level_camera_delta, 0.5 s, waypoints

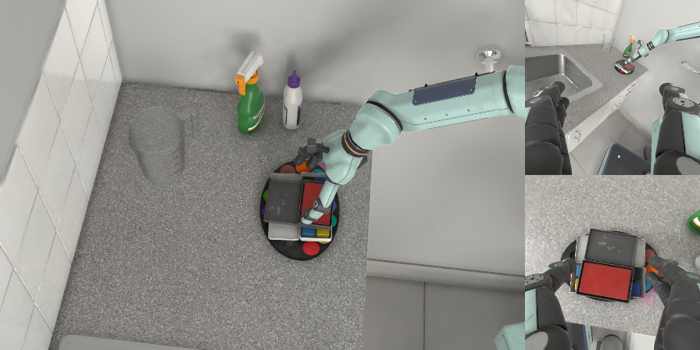R 109 1428 865, -46 89 -2, 2 3 100, 122, tips 0 -73 177, 15 71 178, -15 72 178. L 261 1238 229, -41 35 84, 76 -37 53, 152, tips 0 92 177, 15 -91 178, -15 -91 178. Camera 2419, 1 85 53, 100 -1 0

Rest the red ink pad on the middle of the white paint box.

R513423498500500500502t500499500i500500500m500501501 L500500500
